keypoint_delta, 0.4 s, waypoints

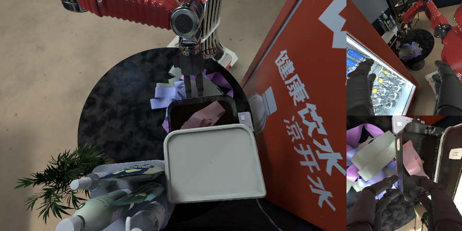R 1 564 244, 4 92 -40, 8 -40 -91, 24, tips 19 -20 147, 18 20 147, -18 20 147, -18 -20 147. L 399 218 702, -56 57 -60, -49 36 79, 126, tips 18 74 147, 18 -74 147, -18 -74 147, -18 74 147. Camera 1557, -12 96 26, 99 12 0

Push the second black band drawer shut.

R500540540t500500500i500500500m500500500r500500500 L500500500
